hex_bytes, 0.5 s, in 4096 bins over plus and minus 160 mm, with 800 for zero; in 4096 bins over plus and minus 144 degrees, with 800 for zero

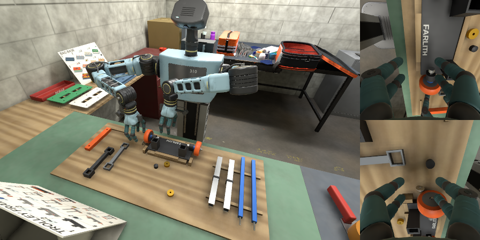R -206 581 675, 10 99 -4, 35 0 94, 55, tips 19 -36 132, 19 36 131, -19 36 131, -19 -38 132. L -48 544 691, -9 99 -5, -32 -7 -95, 56, tips 19 34 131, 19 -38 132, -19 -38 131, -19 39 132. Base. Camera 652, 1 58 81, 100 -3 0

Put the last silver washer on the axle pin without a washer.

800800800800800800BCD8008767F58007877F58007877F68008817F5800800800800800800A188007F980180082D8018008258018007D6801800800800
